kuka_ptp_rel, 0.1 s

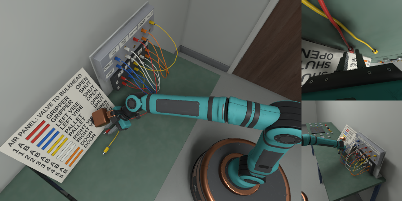R joints -20 12 101 48 42 -81, 781 382 25, 31 64 -70, -93 36 -9, 23. Camera 429 518 897, 29 -39 -87, -78 -62 2

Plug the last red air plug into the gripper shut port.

PTP_REL {A1 0.01, A2 0.01, A3 0.03, A4 0.23, A5 -0.06, A6 -0.18}
GRIP(0.0)
